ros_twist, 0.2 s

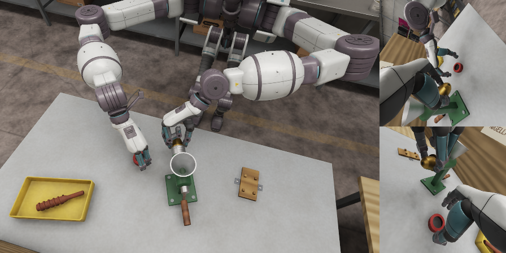R 865 -171 865, 1 -1 -100, 68 73 0, 84, tips 21 6 153, 30 109 154, 6 110 154. L 826 -31 959, 40 20 -89, -43 90 1, 17, tips 24 -33 153, 23 -84 155, 9 -56 78. Base. Camera 1185 70 1659, -53 -10 -84, -29 95 7

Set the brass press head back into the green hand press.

right_twist: {linear: {x: 0.005, y: -0.006, z: -0.094}, angular: {x: 0.00, y: 0.00, z: 0.00}}
right_gripper: {position: 0.076}
right_thumb: {thumb_x: 0.001, thumb_y: 0.009, thumb_z: 0.000}
right_index: {index_x: 0.000, index_y: -0.020, index_z: 0.000}
right_middle: {middle_x: 0.000, middle_y: -0.015, middle_z: 0.000}
left_twist: {linear: {x: 0.004, y: -0.004, z: -0.002}, angular: {x: 0.00, y: 0.00, z: 0.01}}
left_gripper: {position: 0.018}
left_thumb: {thumb_x: -0.005, thumb_y: 0.006, thumb_z: 0.000}
left_index: {index_x: -0.006, index_y: -0.006, index_z: 0.000}
left_middle: {middle_x: 0.000, middle_y: 0.000, middle_z: 0.000}
cmd_vel: {linear: {x: 0.000, y: 0.000}, angular: {z: 0.00}}
